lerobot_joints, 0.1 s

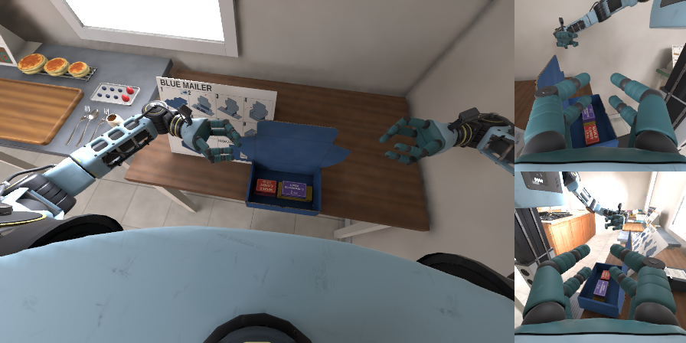R joints 57 70 -83 71 -11 100 153, 397 -291 1122, -23 97 -4, 97 23 0, 26, tips 19 -21 131, 19 21 131, -19 21 131, -19 -21 131. L joints 21 51 -41 95 -38 77 172, 363 97 1092, -29 -96 -3, -96 29 1, 26, tips 18 21 131, 19 -21 131, -19 -21 131, -19 21 131. Torso joints 843. Base. Head 6 66. Camera 111 6 1520, 41 4 -91, 11 -99 0
{"right_j1.pos": 56.9, "right_j2.pos": 69.7, "right_j3.pos": -82.8, "right_j4.pos": 71.0, "right_j5.pos": -10.6, "right_j6.pos": 99.5, "right_j7.pos": 152.6, "right_grip.pos": 23, "right_thumb_x.pos": 18.7, "right_thumb_y.pos": -21.0, "right_thumb_z.pos": 130.7, "right_index_x.pos": 18.6, "right_index_y.pos": 21.0, "right_index_z.pos": 131.1, "right_middle_x.pos": -18.6, "right_middle_y.pos": 20.9, "right_middle_z.pos": 131.1, "right_ring_x.pos": -18.6, "right_ring_y.pos": -21.2, "right_ring_z.pos": 131.1, "left_j1.pos": 20.7, "left_j2.pos": 50.6, "left_j3.pos": -41.0, "left_j4.pos": 95.4, "left_j5.pos": -38.0, "left_j6.pos": 77.4, "left_j7.pos": 172.2, "left_grip.pos": 23, "left_thumb_x.pos": 18.5, "left_thumb_y.pos": 21.1, "left_thumb_z.pos": 131.1, "left_index_x.pos": 18.6, "left_index_y.pos": -20.9, "left_index_z.pos": 130.6, "left_middle_x.pos": -18.6, "left_middle_y.pos": -21.0, "left_middle_z.pos": 131.0, "left_ring_x.pos": -18.6, "left_ring_y.pos": 20.9, "left_ring_z.pos": 130.8, "t1.pos": 842.7, "forward.pos": 0.0, "left.pos": 0.0, "turn_left.pos": 0.0, "pan.pos": 6.1, "tilt.pos": 65.9}

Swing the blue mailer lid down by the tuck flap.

{"right_j1.pos": 56.9, "right_j2.pos": 69.3, "right_j3.pos": -82.8, "right_j4.pos": 70.7, "right_j5.pos": -10.6, "right_j6.pos": 99.5, "right_j7.pos": 152.6, "right_grip.pos": 23, "right_thumb_x.pos": 18.7, "right_thumb_y.pos": -21.3, "right_thumb_z.pos": 130.8, "right_index_x.pos": 18.6, "right_index_y.pos": 21.2, "right_index_z.pos": 130.9, "right_middle_x.pos": -18.6, "right_middle_y.pos": 21.1, "right_middle_z.pos": 130.9, "right_ring_x.pos": -18.6, "right_ring_y.pos": -21.4, "right_ring_z.pos": 130.7, "left_j1.pos": 21.0, "left_j2.pos": 50.2, "left_j3.pos": -41.1, "left_j4.pos": 94.8, "left_j5.pos": -38.1, "left_j6.pos": 77.6, "left_j7.pos": 172.3, "left_grip.pos": 23, "left_thumb_x.pos": 18.5, "left_thumb_y.pos": 21.4, "left_thumb_z.pos": 131.1, "left_index_x.pos": 18.6, "left_index_y.pos": -21.2, "left_index_z.pos": 130.7, "left_middle_x.pos": -18.6, "left_middle_y.pos": -21.0, "left_middle_z.pos": 130.6, "left_ring_x.pos": -18.6, "left_ring_y.pos": 21.0, "left_ring_z.pos": 130.5, "t1.pos": 842.7, "forward.pos": 0.0, "left.pos": 0.0, "turn_left.pos": 0.0, "pan.pos": 6.1, "tilt.pos": 65.9}
